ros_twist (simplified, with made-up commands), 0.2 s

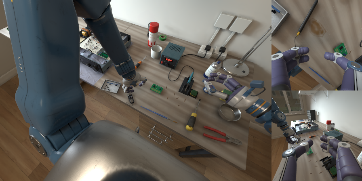R 517 -79 240, 41 90 -17, 91 -41 0, 19, tips 0 -18 145, 12 17 147, -12 18 147. L 435 217 56, 23 -10 -97, 78 -58 24, 36, tips 0 27 129, 12 -26 131, -12 -26 131. Camera 135 36 606, 44 27 -86, 52 -86 -1

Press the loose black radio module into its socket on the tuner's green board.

right_twist: {linear: {x: 0.000, y: 0.000, z: 0.000}, angular: {x: 0.00, y: 0.00, z: 0.00}}
right_gripper: {position: 0.019}
right_thumb: {thumb_x: 0.000, thumb_y: 0.000, thumb_z: 0.000}
right_index: {index_x: 0.000, index_y: 0.000, index_z: 0.000}
right_middle: {middle_x: 0.000, middle_y: 0.000, middle_z: 0.000}
left_twist: {linear: {x: -0.064, y: -0.029, z: -0.027}, angular: {x: 0.01, y: 0.29, z: -0.15}}
left_gripper: {position: 0.036}
left_thumb: {thumb_x: 0.000, thumb_y: 0.000, thumb_z: 0.000}
left_index: {index_x: 0.000, index_y: 0.000, index_z: 0.000}
left_middle: {middle_x: 0.000, middle_y: 0.000, middle_z: 0.000}
